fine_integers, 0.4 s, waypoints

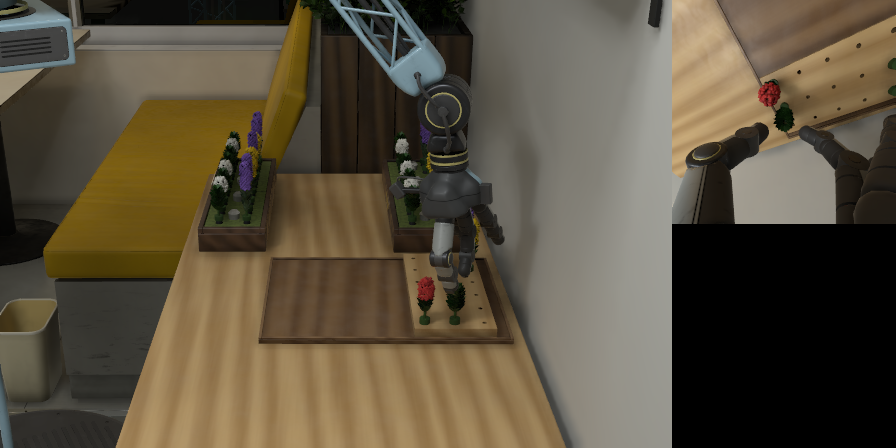R 621 -638 119, 7 -11 -99, 83 55 -1, 40, tips 0 -33 176, 30 125 157, 0 31 178, -30 125 157. Base. Camera -223 -1707 780, 46 80 -39, 87 -50 0
62090,-63787,11916,14347,26683,-1021,4028,0,-3295,17560,3034,12452,15708,0,3063,17821,-3034,12487,15679,0,0,0

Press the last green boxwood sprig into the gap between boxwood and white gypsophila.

62153,-63783,9215,14336,26668,-1033,3860,0,-3268,17550,3034,12370,15756,0,2863,17821,-3034,12463,15701,-1,0,-3
